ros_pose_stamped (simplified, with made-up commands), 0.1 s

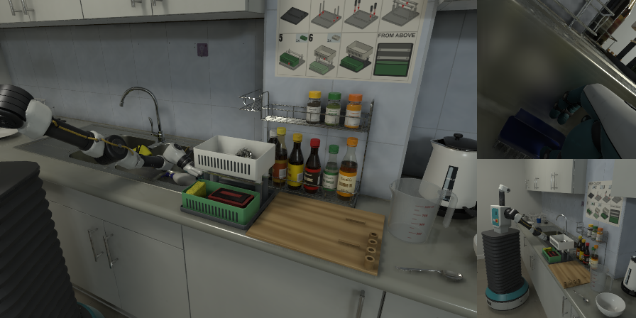R 380 -698 741, -14 -31 -94, -49 -80 34, 40, tips 15 20 124, 23 75 125, 6 74 125, -10 40 66, -21 39 60. Base. Camera -827 -801 1376, 92 -3 -38, -3 -100 -1
pose: {position: {x: 0.3796, y: -0.6975, z: 0.7415}, orientation: {x: 0.949, y: -0.264, z: -0.025, w: 0.170}}
gripper: {position: 0.0397}
thumb: {thumb_x: 0.0150, thumb_y: 0.0197, thumb_z: 0.1242}
index: {index_x: 0.0235, index_y: 0.0746, index_z: 0.1254}
middle: {middle_x: 0.0064, middle_y: 0.0741, middle_z: 0.1250}
ring: {ring_x: -0.0099, ring_y: 0.0398, ring_z: 0.0660}
little: {little_x: -0.0208, little_y: 0.0390, little_z: 0.0595}
base: {forward: 0.0000, left: 0.0000, turn_left: 0.000}

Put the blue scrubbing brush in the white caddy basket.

pose: {position: {x: 0.3790, y: -0.6976, z: 0.7416}, orientation: {x: 0.949, y: -0.264, z: -0.025, w: 0.170}}
gripper: {position: 0.0400}
thumb: {thumb_x: 0.0149, thumb_y: 0.0198, thumb_z: 0.1242}
index: {index_x: 0.0235, index_y: 0.0752, index_z: 0.1254}
middle: {middle_x: 0.0064, middle_y: 0.0739, middle_z: 0.1250}
ring: {ring_x: -0.0100, ring_y: 0.0403, ring_z: 0.0655}
little: {little_x: -0.0205, little_y: 0.0391, little_z: 0.0597}
